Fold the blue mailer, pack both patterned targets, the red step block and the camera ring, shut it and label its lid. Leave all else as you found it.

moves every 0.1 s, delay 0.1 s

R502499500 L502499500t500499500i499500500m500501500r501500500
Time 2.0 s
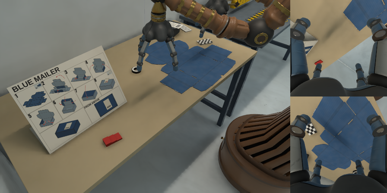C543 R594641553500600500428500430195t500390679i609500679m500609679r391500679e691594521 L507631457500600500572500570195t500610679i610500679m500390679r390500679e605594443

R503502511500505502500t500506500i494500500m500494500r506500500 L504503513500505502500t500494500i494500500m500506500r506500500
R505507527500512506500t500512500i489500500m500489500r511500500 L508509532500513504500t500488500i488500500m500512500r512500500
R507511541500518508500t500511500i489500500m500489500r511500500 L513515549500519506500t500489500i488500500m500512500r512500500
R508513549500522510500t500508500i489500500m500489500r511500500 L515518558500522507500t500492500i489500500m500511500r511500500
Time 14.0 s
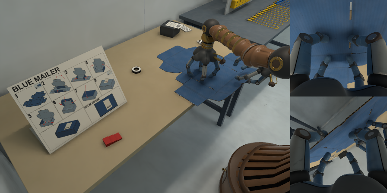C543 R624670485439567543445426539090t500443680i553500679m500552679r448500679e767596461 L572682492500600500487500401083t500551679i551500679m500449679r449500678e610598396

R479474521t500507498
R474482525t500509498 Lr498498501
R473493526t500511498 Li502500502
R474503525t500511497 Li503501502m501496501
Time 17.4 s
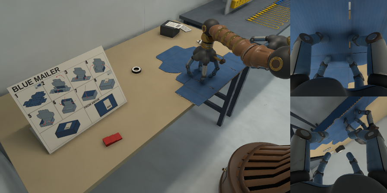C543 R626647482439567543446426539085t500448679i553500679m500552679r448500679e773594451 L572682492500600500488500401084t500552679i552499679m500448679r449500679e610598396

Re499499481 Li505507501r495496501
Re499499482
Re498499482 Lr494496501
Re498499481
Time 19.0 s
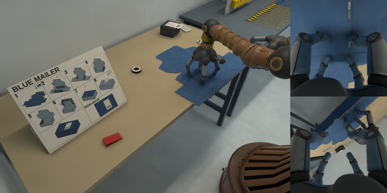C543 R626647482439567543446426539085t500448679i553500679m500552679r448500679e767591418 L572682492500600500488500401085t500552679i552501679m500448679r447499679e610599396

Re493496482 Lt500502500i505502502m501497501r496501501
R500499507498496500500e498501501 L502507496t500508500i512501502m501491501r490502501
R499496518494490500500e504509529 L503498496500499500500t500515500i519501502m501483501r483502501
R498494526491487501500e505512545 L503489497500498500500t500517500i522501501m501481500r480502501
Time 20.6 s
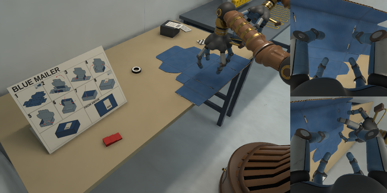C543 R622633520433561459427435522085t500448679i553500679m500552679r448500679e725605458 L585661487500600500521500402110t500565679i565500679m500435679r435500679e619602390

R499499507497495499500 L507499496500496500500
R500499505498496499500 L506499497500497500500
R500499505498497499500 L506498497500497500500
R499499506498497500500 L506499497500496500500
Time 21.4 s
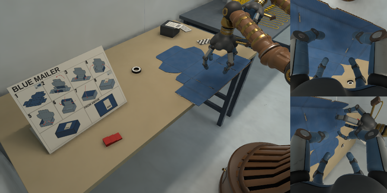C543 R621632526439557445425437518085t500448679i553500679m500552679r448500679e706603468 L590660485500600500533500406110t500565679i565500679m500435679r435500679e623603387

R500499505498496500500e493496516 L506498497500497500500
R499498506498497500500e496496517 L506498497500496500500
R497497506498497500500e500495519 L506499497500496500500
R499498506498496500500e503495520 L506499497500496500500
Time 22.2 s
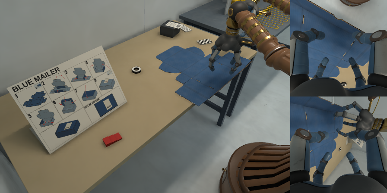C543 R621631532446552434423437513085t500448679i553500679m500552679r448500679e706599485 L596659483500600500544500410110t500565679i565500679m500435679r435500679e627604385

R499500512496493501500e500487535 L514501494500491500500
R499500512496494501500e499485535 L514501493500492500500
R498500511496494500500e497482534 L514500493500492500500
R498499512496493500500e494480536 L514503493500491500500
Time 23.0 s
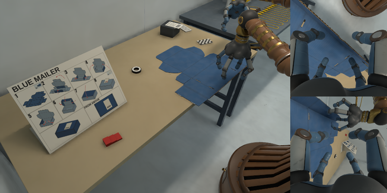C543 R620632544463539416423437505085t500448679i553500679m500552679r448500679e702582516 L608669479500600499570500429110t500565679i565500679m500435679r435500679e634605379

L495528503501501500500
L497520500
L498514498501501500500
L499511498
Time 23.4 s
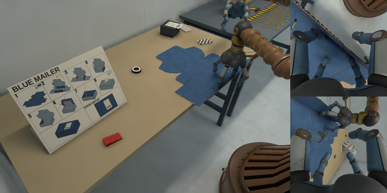C543 R620632544464539416423437504085t500448679i553500679m500552679r448500679e702581518 L606681481500600499570500428110t500565679i565500679m500435679r435500679e633605380

hold
L500506498i499499500
L500506498
Lm499499500
Lr501499501
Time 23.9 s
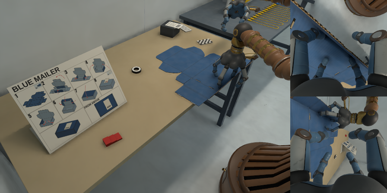C543 R620632544464539416423437504085t500448679i553500679m500552679r448500679e701580519 L606682481499600501570501428109t500565679i566501678m500436679r435501678e633605380

Li498498501m499498500
Lr501498501
R500498498
Li498498501
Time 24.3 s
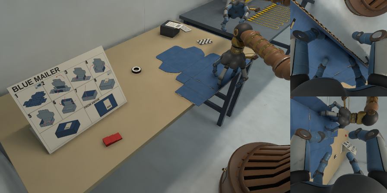C543 R620632544464539416423437504085t500448679i553500679m500552679r448500679e701580519 L606682481499600501570501428109t500565679i565501679m500436678r435501679e633605380

Lm500498501r502498501
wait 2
Rt500493500i515500502m500494502r485500502 Li498497500
Lm499498501r502498500
Rt500494500i515500501m500494501r485500501
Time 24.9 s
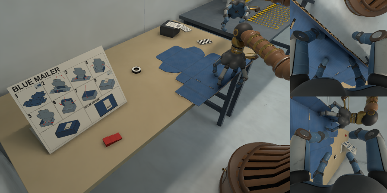C543 R620632544464539416423437504086t500446679i556500679m500552679r445500679e702581518 L606682481499600501570501428110t500565679i565501679m500436678r435500679e633605380

Ri515500500m500492501r486500500
Ri516500500m500492500r487500499 Li497497500
Ri516500499m500491500r487500499 Lm499498502
Ri516500498m500490498r490500498
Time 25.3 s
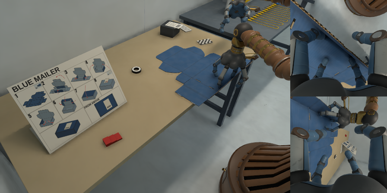C543 R620632544464539416423437504083t500440679i576500681m500542681r425500680e702581518 L606682481499600501570501428110t500565679i565500679m500436678r435500679e633605379

Ri516500498m500490498r494500499
Ri516500497 Li498498501m499497501r503498501
Ri515500496
Ri515500496
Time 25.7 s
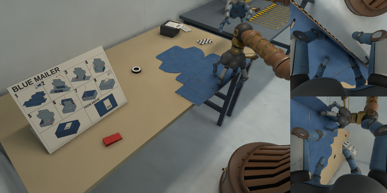C543 R620632544464539416423437504072t500440679i596500679m500531679r416500679e701581518 L606682481499600501570501428109t500565679i565500679m500436679r435500679e633605379

Ri515500495 Lr503497500
Ri515500494 Lt500486500
Ri515500493 Lt500488502
Ri515500493 Lt500488502
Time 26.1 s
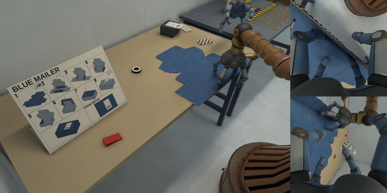C543 R620632544464539416423437504070t500440679i614500673m500530679r416500679e701581518 L606682481499600501570501428106t500562679i565500679m500436679r435500679e633605379

Ri511500495 Lt500487501
Ri508500496 Lt500484499
Ri507500497 Lt500484498
Ri506500497
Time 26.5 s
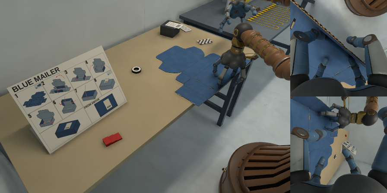C543 R620632544464539416423437504070t500440679i630500666m500530679r416500679e701581518 L606682481499600501570501428087t500543681i564500679m500436679r435500679e633605379

Ri506500497
Ri505500497
Ri505500497
hold
hold
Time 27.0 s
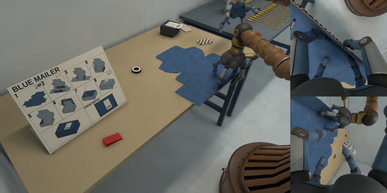C543 R620632544464539416423437504070t500440679i639500661m500530679r416500679e702581518 L606682481499600501570501428077t500533679i564500679m500436679r435500679e633605379

L501509497504500504500
L502511496510500509500
L503512495512500511500
L502513495512500512500
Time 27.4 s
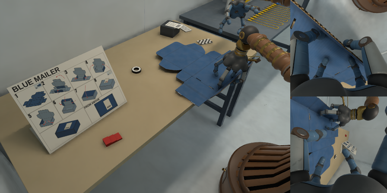C543 R620632544464539416423437504070t500440679i640500660m500530679r416500679e701581518 L606683481490599511569515429077t500533679i564500679m500436679r435500679e639605374

L501513496512500512500
L500513497512500512500e526497478
L499513498512500512500
R498499499e502497504 L498514499511500511500
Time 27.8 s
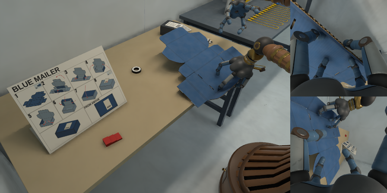C543 R620632544464539416423437504070t500440679i640500660m500530679r416500679e701580519 L607685480472591530563541434077t500533679i564499679m500436679r435499679e652604361

Re503496505 L498514499511500511500
R499499500 L497513500511500511500
R499499500500500499500e502498504 L496513501510500510500
R498499499e503498504 L495512501509500509500
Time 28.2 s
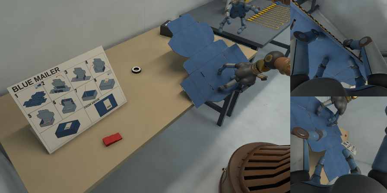C543 R620631544464539416423437504070t500440679i640500660m500530679r416500679e702579520 L608687480457578545554562444078t500533679i564499679m499435679r435499679e661601352

R496501495501500500500e503501501 L495511502508500508500
R493504488e503505496 L494510502506500506500
R490509476e503512488 L494508502503500503500
R486514466500500500500 L494507503
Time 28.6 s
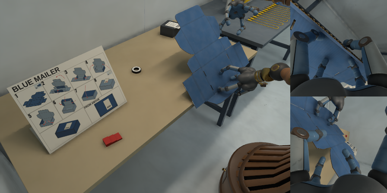C543 R618633540464540416422437503070t500440679i640500660m500530679r416500679e703580520 L608688480448566554546575452079t500533679i564497679m499434679r435498679e666600349

R484517461
R485517461
R490514467502500502500 L493504503496499496500
R495511475505500505500 L493502503493499493500
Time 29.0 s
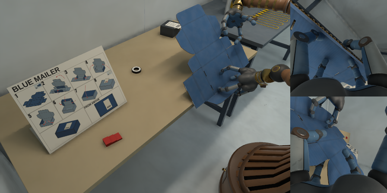C543 R611640524464541416422437502070t500440679i640500660m500530679r416500679e704587510 L608689480448566554546575452079t500533679i564497679m499433679r435497679e667600349

R498511488506500506500 L492501504490500490500
R497513498506500506500 L492500504487500489500
R497515502506500506500 L492500505486500487500
R496517503505500506500r505500500 L492501505486500486500
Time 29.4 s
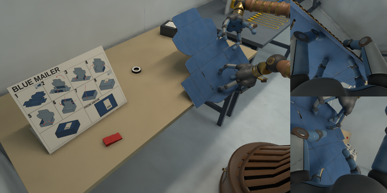C543 R610645520461544419428431497070t500440679i640500660m500530679r412500679e707591503 L607687480455577546553564445078t500533679i564498679m500435679r436498679e662601351

R497517503505500506500r510500501 L492501505486500486500
R498517502506500505500r514500501 L492502505485500486500
R498518501506501505500r515501501 L492502505485501486500
R499518501505501505500r515501501 L492503504485501485500
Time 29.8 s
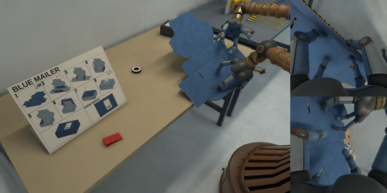C543 R608654522457547423435425490070t500440679i640500660m500530679r412500678e706592502 L606684481471591531563542434074t500533679i563499679m499439677r437498679e655603359

R500518500504501504500r515501501 L493503504484500485500t500498499
R500519499504500504500 L493503504484500485500
R501519497505500504500r513500501 L493503503484500484500t500496499
R502518495506500504500 L494503502484500485500t500495499
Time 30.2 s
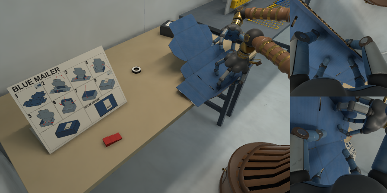C543 R608662523452549427440421486070t500440679i640500660m500530679r415500678e706592502 L605683482487598514567519429071t500534679i563499679m499443676r438498679e643605370

R504514493506500505500r512499502 L494501502484500485500t500494498
R506511492507500507500 L495499502485500485500t500492498
R507509491509500509500r511501502 L496497501486500486500t500492497
R508508489511500510500r511504501 L496496501487500487500
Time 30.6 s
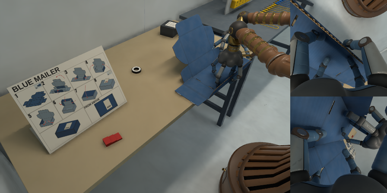C543 R609669522447551432448418478070t500440679i640500660m500530679r415497680e709595497 L604681483505600495568493427068t500532680i563498680m500444677r438497679e629604384

R508509489512499510500r510507500 L497496500489500489500
R507511490511499510500r508510499 L497497500492500492500
R505508492507499507500t500494502r505511499 L498500500495500495500
Rt500485503r504510498 L499501499
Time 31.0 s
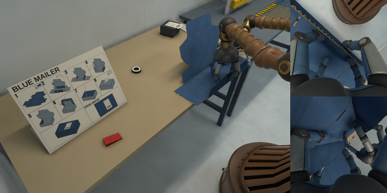C543 R612673520440554441459416465061t500449676i640500660m500530679r416500679e714600484 L604679483516597483567477429068t500530678i563498680m499442678r438497679e619601394

Rt500477504r503507498
Rt500472503r504504499
Rt500471503i499500500r515500500 Lt500506501
Rt500471503i489500508r515498501 Lt500509502
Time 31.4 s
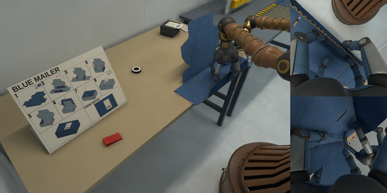C543 R612672519440554441460416464062t500448677i640500660m500530679r414503678e715601483 L604678483517597483566476429068t500529678i563498680m499441678r438497679e618600395

Rt500471503i489500508 Lt500510502
Rt500471502i490500507r512500500 Lt500505501
Rt500470502i489500507 Lt500497499
Ri489500507 Lt500494499
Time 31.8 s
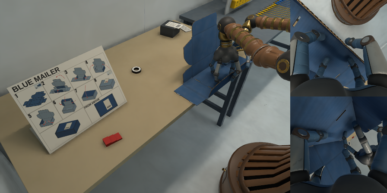C543 R612672519440554441460416464065t500445677i632500667m500530679r420500678e715601483 L604678483517597483566476429078t500539680i563498680m500442678r438497679e618600395

Ri489499507r511501500 Lt500494499
Ri489498506r512500500
hold
hold
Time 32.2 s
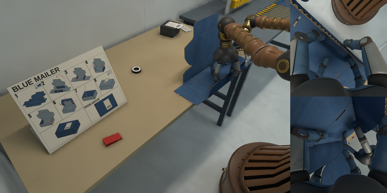C543 R612672519440554441460416464066t500445677i623500672m500530679r422500678e715600483 L604678483517597483566476429071t500533679i563498680m500442678r438497679e618600395

hold
hold
L500486497
L499470495
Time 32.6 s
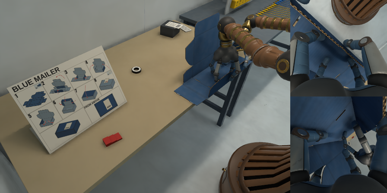C543 R612672519440554441460416464066t500445677i621500673m500530679r423500678e715600483 L604678483517597482566475429074t500533679i563498680m500439679r438497679e618600395

L493463492501498500500
L486464488503495501500
L470471480508490501500
L454478472512485503500
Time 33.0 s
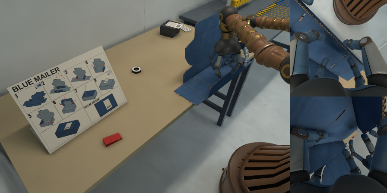C543 R612671519440554441460416464066t500445677i621500673m500530679r423500678e715601483 L601664480517597486569478431080t500533679i563498680m499433680r438497679e620602391

L447482467514482504500
L447483466515482504500
L453485470513484504500
L462487476510487504500
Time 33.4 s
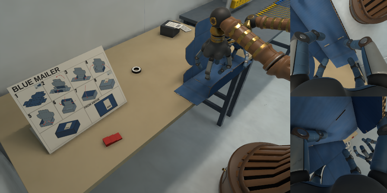C543 R612671519440554441460416464066t500444677i621500673m500530679r423500678e715601483 L576655466513598514587496450080t500533679i563498680m499433680r438497679e630605377

L478492487505492502500
L493498496501497501500
hold
L501500500500500501500
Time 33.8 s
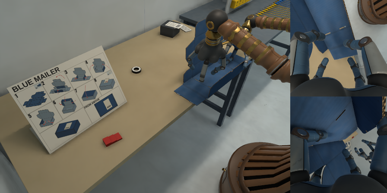C543 R612671519440554441460416464066t500444677i621500673m500530679r424500678e715601483 L568652462509597522591501459080t500533679i563498680m499433680r438497679e633605374

L501499499
hold
Li501500500r499500500
Lt500511503i511500502m500493501r489500502
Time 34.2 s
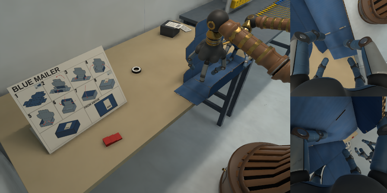C543 R612671519440554441460416463066t500444677i620500673m500530679r424500678e715601483 L568652462508597522591502459080t500533679i563498680m499433680r438497679e634605374

Lt500532506i535501501m500480502r464501501
Lt500555505i563502490m501468501r437502491
Lt500559498i561502482m501467498r435502480
Lt500543493i539501484m501477496r456502479
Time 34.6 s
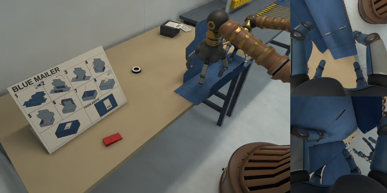C543 R612671519440554441460416464066t500444677i620500673m500530679r424500678e715601483 L568652462508597522591502459150t500578686i612499678m500407682r388499678e634605374

Li519501488m500488497r479501486
Lt500509497i512500490r490500492
Lt500503499i505500495
Li508500493
